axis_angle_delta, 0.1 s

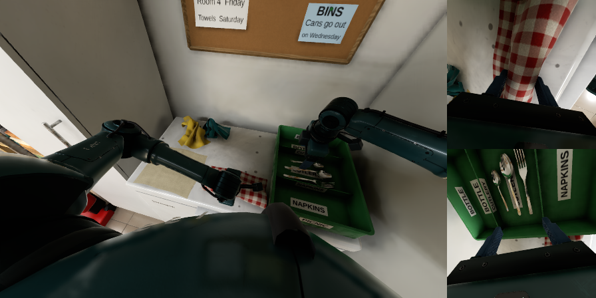R 517 -141 157, 21 -1 -98, -98 -2 -21, 83. L 378 76 36, 44 1 -90, -90 -2 -44, 57. Base. Camera 103 24 581, 62 20 -75, 31 -95 0

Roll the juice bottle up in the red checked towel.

right position: 0.0 0.0 0.0; rotation: 0.54 -0.81 -0.22 0.1
left position: 0.5 0.1 0.2; rotation: -0.04 1.00 0.00 6.9; gripper: 4.0
base: 0.0 0.0 0.0
